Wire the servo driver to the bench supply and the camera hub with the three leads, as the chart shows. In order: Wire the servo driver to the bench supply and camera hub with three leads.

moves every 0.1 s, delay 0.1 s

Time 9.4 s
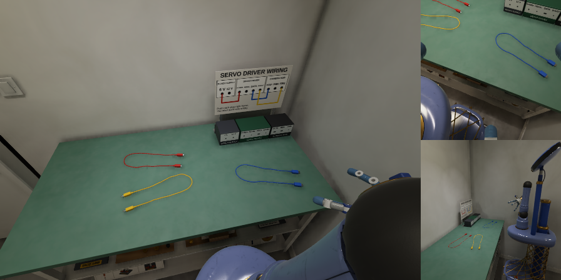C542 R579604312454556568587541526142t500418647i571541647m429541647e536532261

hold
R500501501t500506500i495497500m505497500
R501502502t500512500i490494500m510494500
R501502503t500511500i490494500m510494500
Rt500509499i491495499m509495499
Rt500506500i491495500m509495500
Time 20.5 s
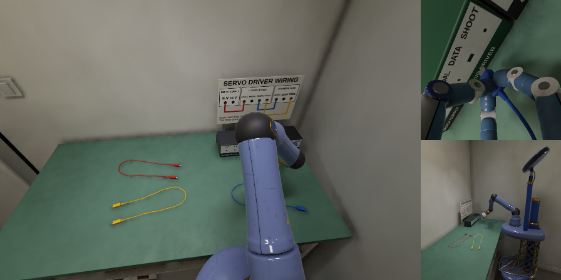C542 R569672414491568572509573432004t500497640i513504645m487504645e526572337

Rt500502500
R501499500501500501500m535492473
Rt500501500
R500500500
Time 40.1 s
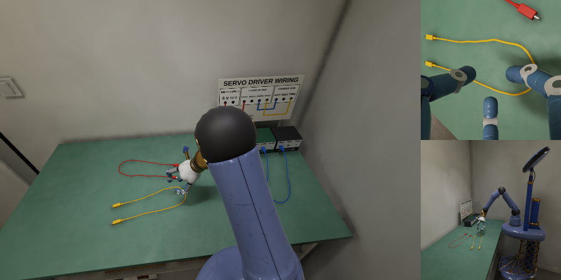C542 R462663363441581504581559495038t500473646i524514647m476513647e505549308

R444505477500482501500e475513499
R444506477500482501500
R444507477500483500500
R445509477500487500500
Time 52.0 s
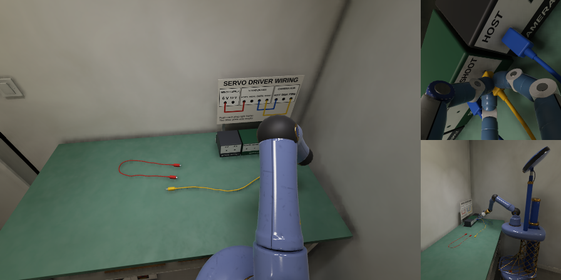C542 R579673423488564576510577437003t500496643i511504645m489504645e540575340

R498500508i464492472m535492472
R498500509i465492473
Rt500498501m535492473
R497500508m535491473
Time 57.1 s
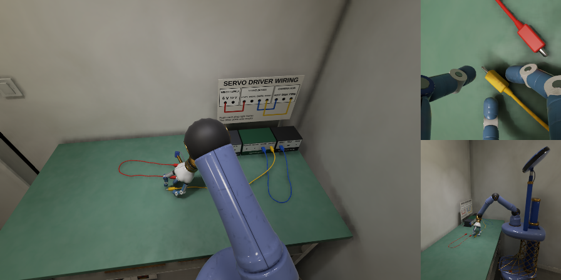C542 R457682372441580493580559510039t500473647i524514647m476514646e498567324

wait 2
Rm500500501
Ri501501500
R500501500t500503500i498499500m501499501
Rt500505500i496498500m504498500
R500502500t500505500m505498500
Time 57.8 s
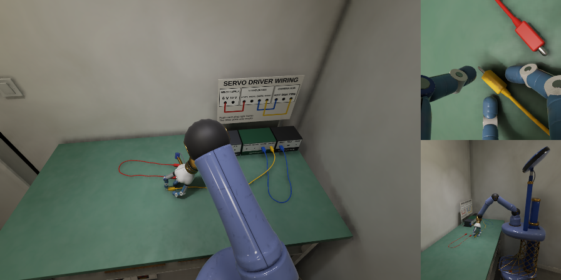C542 R457683372441580493580559510035t500475647i522513646m477512647e498568325

R500502500t500505500i496498500m505498500
R500503500t500505500i496498500m505499500
Rt500505500i496499500m505499500
R500503500t500505500i496499500m504499500
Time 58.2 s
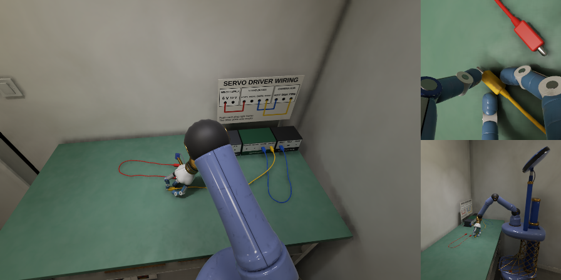C542 R457683372441580493580559510024t500481647i518509646m482509646e498568325

Rt500505500i496499501m504499501
R500502500t500505500m504499501
Rt500505500i497500501m504499501
Rt500504500i496499500m505499500
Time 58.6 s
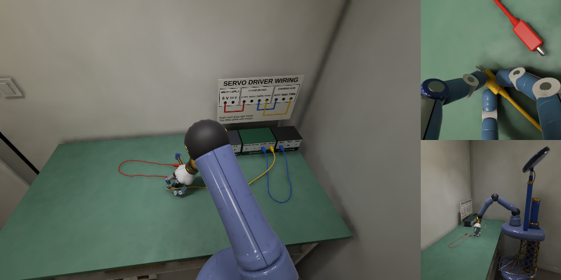C542 R457684372441580493580559510013t500487647i514506646m487506647e498568325

R499501500t500501499i497500499m503500499
R499499500t500505497i491497496m509497495
R499496500t500510494i485494492m515494491
R500493500t500511494i483492490m518492489
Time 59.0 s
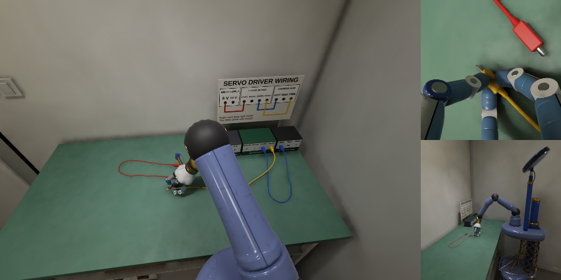C542 R457683372441581493580559510008t500491645i513506646m488504646e498568325

R500490499i483492489
R500489500t500504497m518493489
R500493500t500504498i483494490
Rm518494489
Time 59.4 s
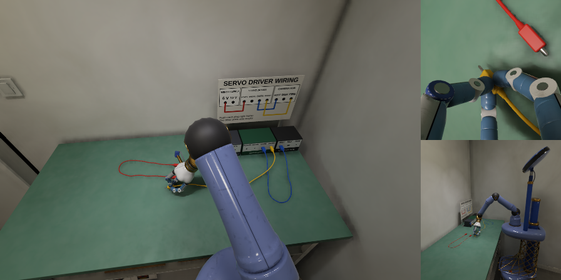C542 R457679372441580493580559510004t500495643i512504645m489503646e499566324

Ri482495490
hold
R500499500t500507496i479494487m521493486
R501495500t500513492i472489480m529489479
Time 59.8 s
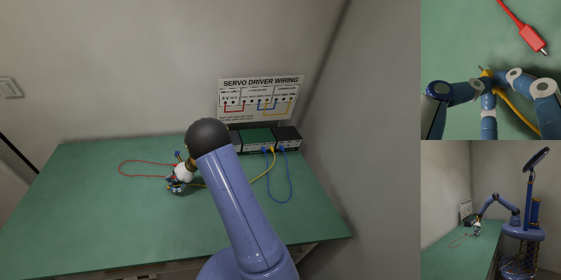C542 R457679372441580493580559510004t500495643i512504645m489503646e499566323

R503490500t500513491i471489478m530488477
R516482503500501500500i470489478
R530476506499503500500t500511493
R545476509499507500500i469489477m531488476e518483493
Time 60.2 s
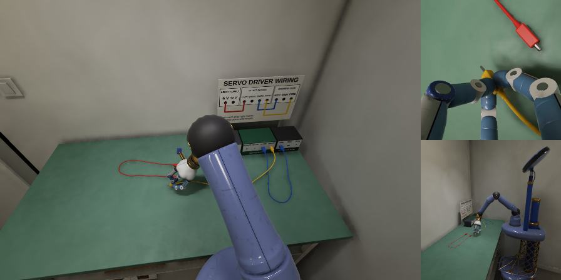C542 R462674373441580494580559509002t500497641i512504645m489503645e500563322

R553480510500511500500t500511493i468488475m532488474e520485494
R557484511500515500500
R559487512499517500500
R559490512499518500500i468489475
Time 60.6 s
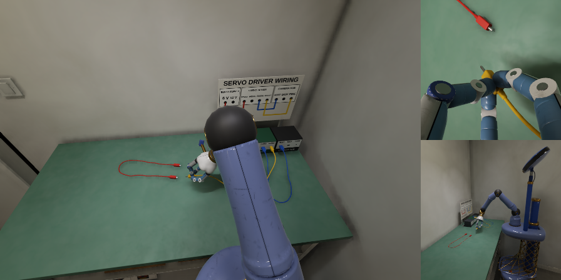C542 R484666378441580505580560494001t500497641i512504645m489503645e509556320

R559492511500519500500
R559494511500519500500
R559495512500519500500t500510494i467489475m533488473
R559496512499518499500e516500504
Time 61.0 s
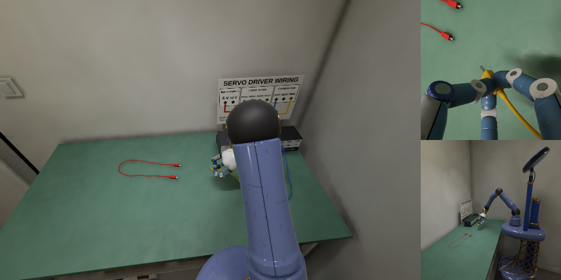C542 R509662383444580520575560473001t500497641i512504645m489503645e519553319

R559497512500518499500e515502505
R559499512500519500500t500509494i467489474e516503507
R559500512500519500500
R559500512500519500500t500508496m534489473
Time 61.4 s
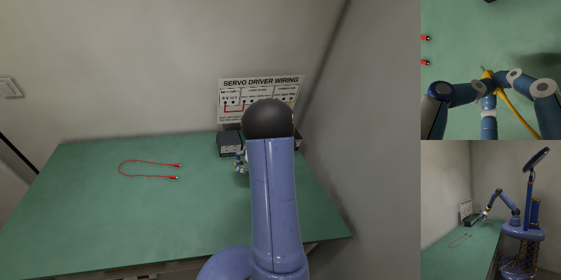C542 R534662389451580534565560453001t500497641i512504645m489503645e526553322

R559501512500519499500
R559502512500519499500
R559503512500519500500t500506496i468491476m532490475
R559504512500519500500i469491478m532491476
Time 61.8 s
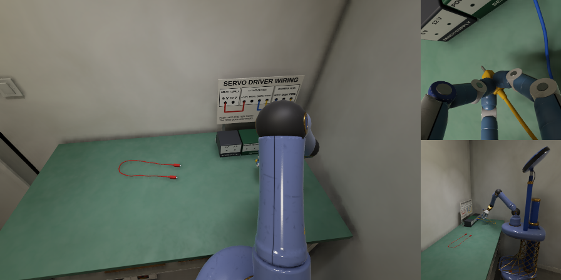C542 R558662395462580545551559438001t500498642i512504645m489503645e534557326

R559505512501519500500t500505497i469492478m531491476
R559506512504520501500e521517511
R558507512507519502500t500504498i468491476m533490475
R556508514510519503500m533490474
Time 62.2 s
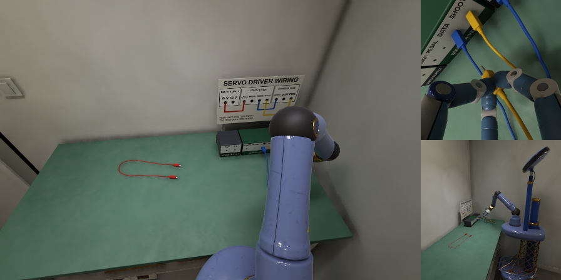C542 R586665401476578558528563428002t500497642i512505645m489504645e546565332

R556509516512518503500i468491477m533491475
R553511520513515502500t500504498i469492477m532491475
R547513524512512501500
R535513528508508500500t500503499
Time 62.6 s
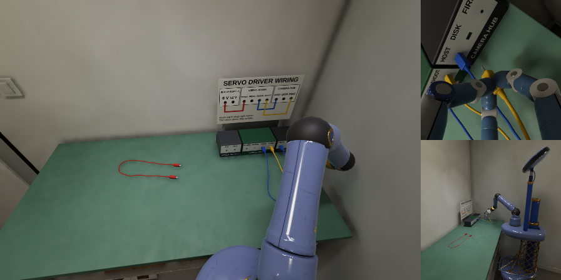C542 R606668408486568572512574433002t500497642i512505645m489504645e557572335

R522511528505505500500i468492477m533491475
R510507523
R502504516502501499500t500503499m532492476
R499501509t500502499i469492478
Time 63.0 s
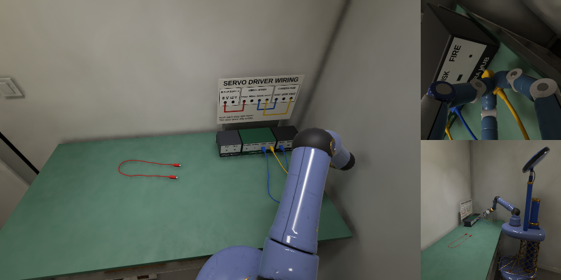C542 R614673418489563577507577437002t500497642i512505645m489503645e564583338

Rt500501499i469493478m532493476
Rt500501500m532493477
hold
R499500500i468492476m533492474
Ri468493477m533492475
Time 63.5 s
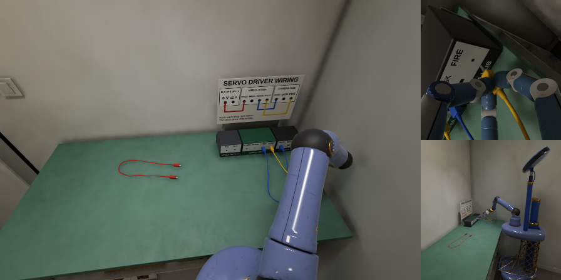C542 R614673420490563577508578438002t500497642i512505645m489504645e564584338

Rt500501500m532493476
R499500499t499500500i469493478
hold
Rt500499501i469494479m532494477
Ri469494478m532494476
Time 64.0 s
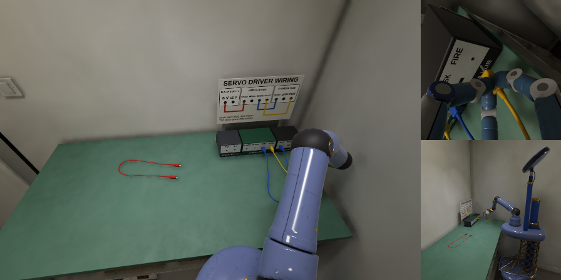C542 R614673420490563577508578438002t500496642i512505645m489504645e564584338

Ri468493477m533493475
R500500502500499500500
R500499504499497500500
R500499506498496500500i468494478m533494476
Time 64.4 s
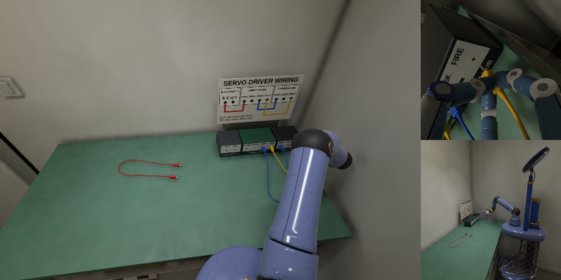C542 R614673420489563577509578438002t500496643i512505645m489504645e564584338

R499498507m532494476
R499499507499498500500t500499501
R499499506i469494478
R499500505
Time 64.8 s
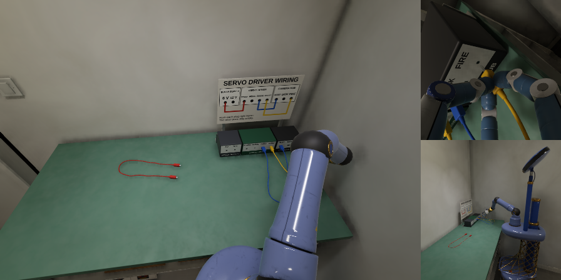C542 R613673423486564575511576437002t500496643i512505645m489504645e565586339

R499500504
R499499504
R500499504
R500499504
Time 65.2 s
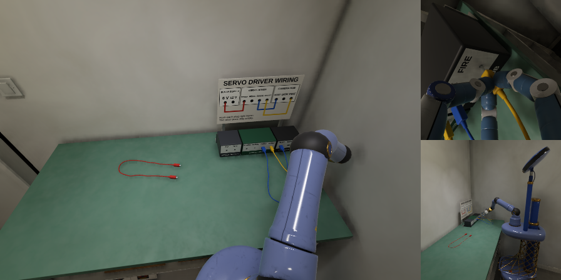C542 R613673425486564575511576437002t500496643i512505645m489504645e565587339

R500500505
R499500505
R498500506
R498500506i468493477m533493476
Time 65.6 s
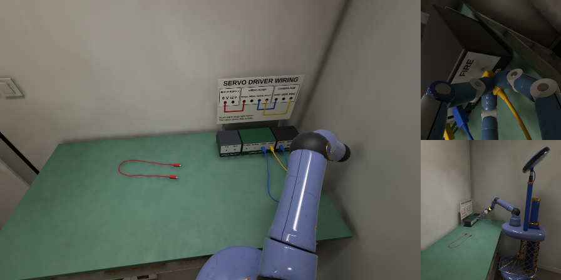C542 R613672427486565575511576436003t500496643i512505645m489504645e564588340

Rm533493475
hold
hold
R499500503
R499500504
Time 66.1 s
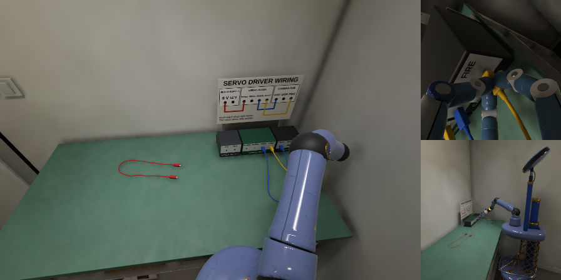C542 R613673427486565575511576436003t500496643i511505645m489504645e564589340

R498500505i468492476
R497500507
R497500508501500500500i467492476
R497500509m534492474
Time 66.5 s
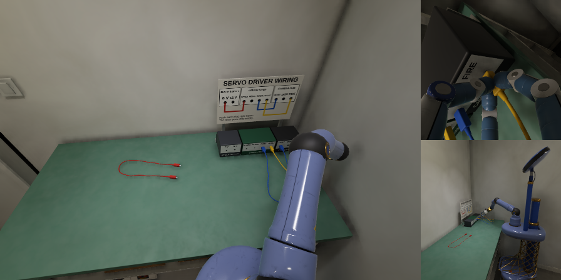C542 R612672428486565575511576436003t500496643i511506644m489504645e564589341

R497500509t500501500i466491475m535491473
R497500509i466490474m536491472
hold
R498500506
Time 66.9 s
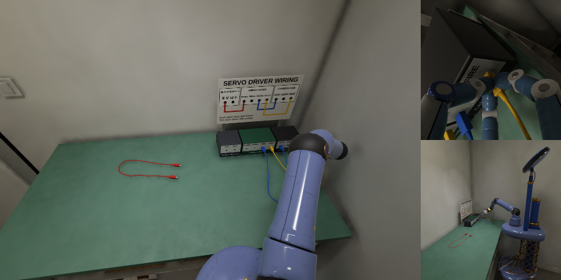C542 R612673429487565575511576436003t500496643i511506644m489505645e564590341

hold
Rt499500500i466490475m535491473
hold
Ri467491475
Ri475489482m528490480
R499500502i490497495m511498495
R500499499i500500501m500500501
R501497498t500499500i500501500m499501500
R500494497t500498500i501501500m499501500
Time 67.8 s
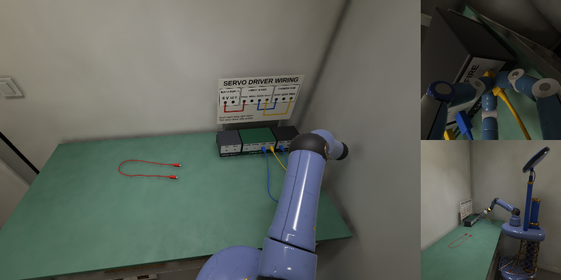C542 R612672428486564575511576437005t500495643i512506645m488505645e564589340

R501485491499500500500t500497500i501501499m499501499
R502476484498500500500t500491501i504503499m496503499
R503471476493500499500t500483503i510507501m490507501
R503472471487500498500t500482502i511506501m490507501
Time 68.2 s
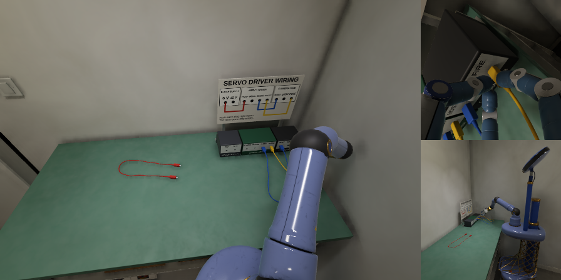C542 R613667425487565575511576436011t500492643i514508645m486506645e563584338

R502476472486500498500t500487502i507504501
R503482475489500498500
R502488482493499499500t500497501i500500501m499501501
R501492488
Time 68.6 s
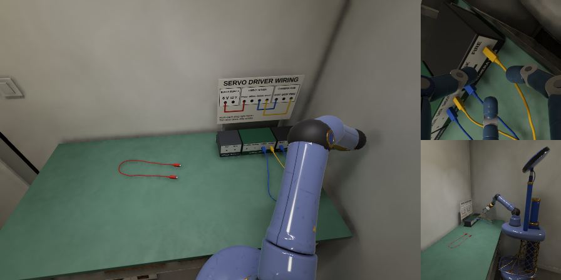C542 R615657414489576564513565425037t500474646i524514646m477513646e558574335

R500497494
R501499498499500500500
hold
hold
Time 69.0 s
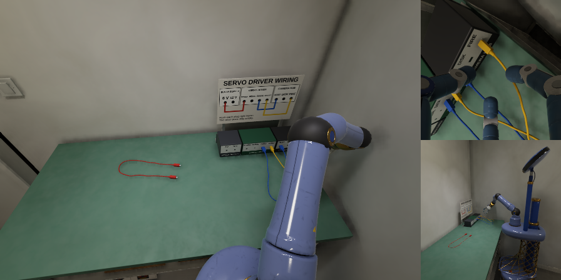C542 R615655410489578561514562423038t500473647i524514647m476513647e557572334

hold
B501505500
B502515500
R498499500 B504526499
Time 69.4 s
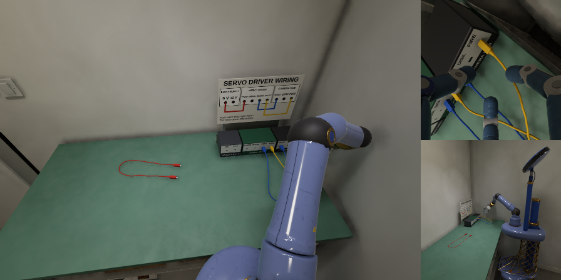C542 R615655410489579561514562423038t500473647i524513647m476513647e557572334

B505536499
B506545499
B506553499
B508559499
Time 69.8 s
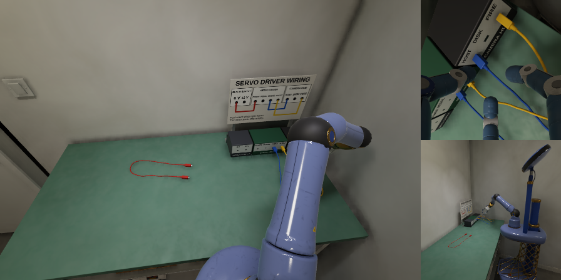C542 R615655410489579561514562423038t500473647i524513647m476513647e560572334

B508563499
B509565499
B509565499
B508563499
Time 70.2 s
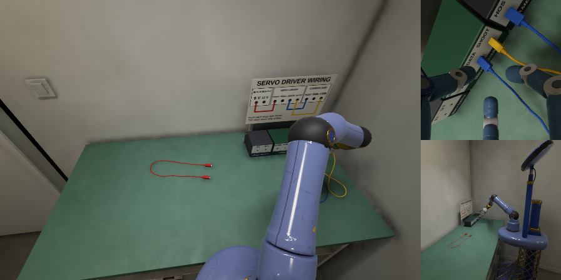C542 R615655410489578561514562423038t500473647i524513647m476513647e561572335

B507558499
B507552498
R500500500 B506544499
B505536499
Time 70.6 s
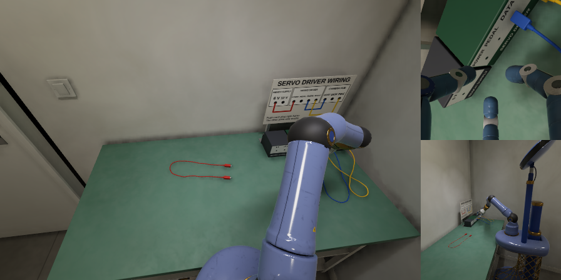C542 R615655410489579561514562423038t500473647i524513647m476513647e560572334

B503525500
B502513500
hold
hold
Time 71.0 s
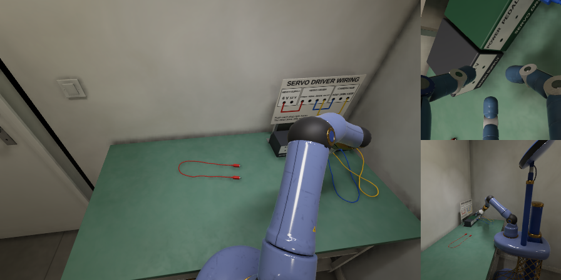C542 R615655410489579561514562423038t500473647i524513647m476513647e558572334

hold
hold
R494500499
R486500499500502500500
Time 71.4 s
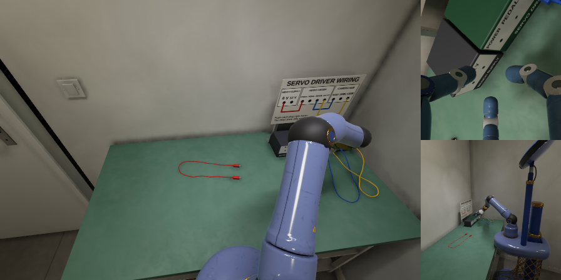C542 R615655410489579561514562423038t500473647i524513647m476513647e557572334

R472500498498507500500
R462501497496513500500
R457502496493520500500
R456503496491525501500
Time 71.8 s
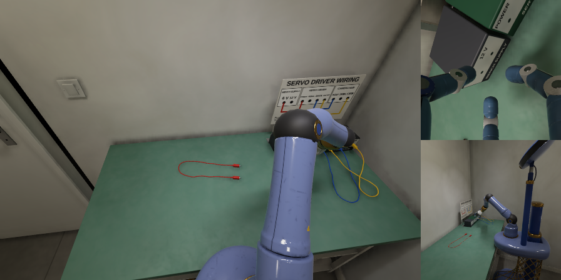C542 R603655409497580559503560420038t500473647i523513647m477513647e547566333

R457504497490527501500
R457504498490528502500
R458505498491529503500e438516502
R458507497492529503500
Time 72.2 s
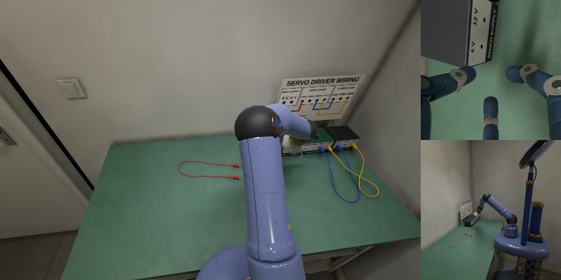C542 R586657407516587546470549418038t500473647i523513647m477513647e525563331

R457508497494529502500
R457508498496529501500
R457509498498530500500
R458510497499530499500
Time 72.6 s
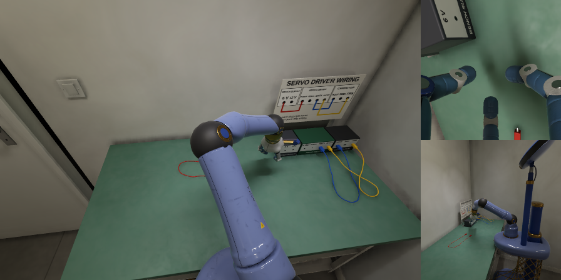C542 R568660405529590531437543435038t500473647i523513647m477513647e500573330

R458511497501530497500
R458512498501529496500
R459512498502528494500
R460513498501528493500
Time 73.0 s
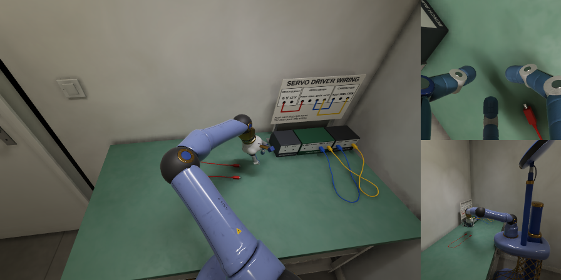C542 R551664403543588518418547467038t500473647i523513647m477513647e481590326

R460513498501528493500
R461513499500526493500
R464513498500520495500
R468513498500514497500
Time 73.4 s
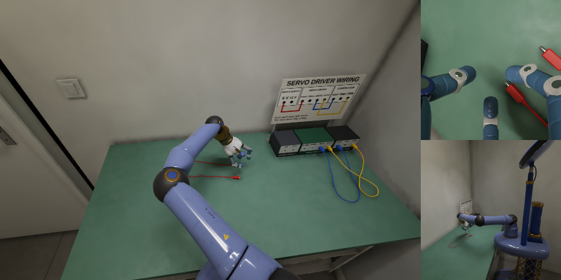C542 R535669402556583501417556500038t500473647i523513647m477513647e474608324

R477510499500508499500
R485507499
R494503499
R498501500
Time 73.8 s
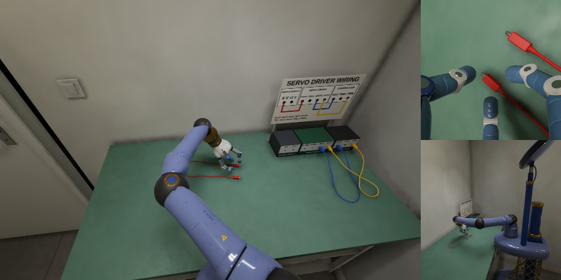C542 R526673400558581495419558508038t500473647i523513647m477513647e473614324

hold
hold
R504502505
R507505510499500501500
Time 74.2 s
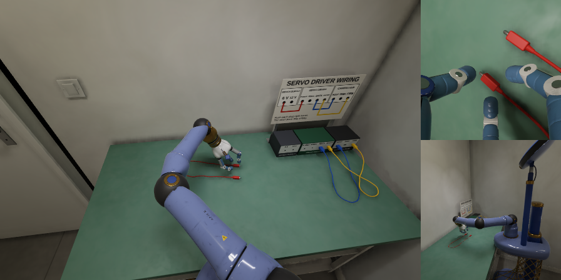C542 R526673401557582495419558508038t500473647i523513647m477513647e473614325

R509510513
R508512512
R506513508500499500500
R504513504
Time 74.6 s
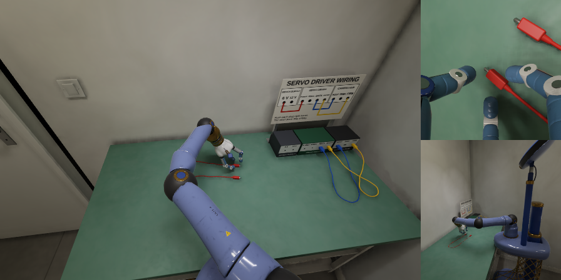C542 R529678406557582494418557507038t500473647i523513647m477513647e479616330

R502511502
R501508501
hold
R500502500m499501500
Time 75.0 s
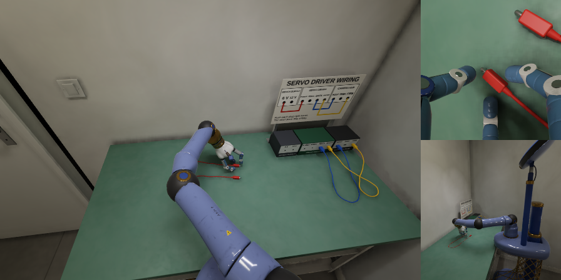C542 R530682407557582495418557506037t500473647i523513647m477512647e480619331

Ri501502500m499502500
hold
Rt500503500i497500500m502500500
Rt500505500i496499501m504499501
R500502499t500505500
Rt500505500i496499500m504499500
R501503500t500505500i495499500m505499500
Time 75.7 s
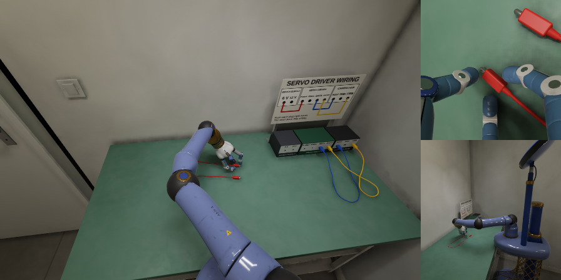C542 R530682407557582495418557506030t500477647i521510647m479510646e480619331

R501503500t500505500i495499500m505499500
R501503500t500505500i496499500
R500503499t500505500i496499501m504499501
Rt500505500i496499501m504499501
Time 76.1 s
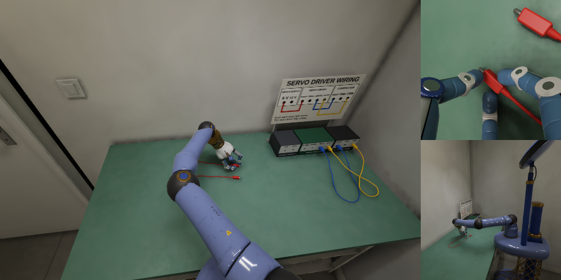C542 R530683407557582495418557506019t500483647i516507646m484508646e480619331

Rt500505500i496500501m504499501
Rt500503500i499502500m501502500
R501501500t500503498i494499497m506499497
R501499500t500508495i488495493m512495493
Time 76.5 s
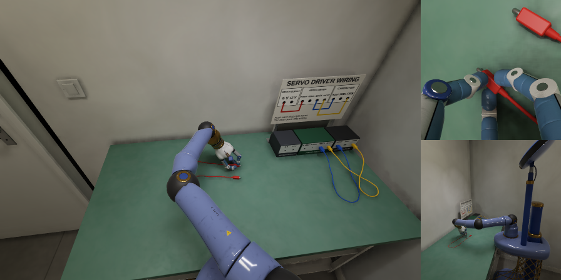C542 R530683407557582495418557506011t500488647i513505647m487505647e480619331

R501496500t500512493i482492489m518492489
R500493499
R500491499t500505497i482493490
R500490500t500503498m518494490
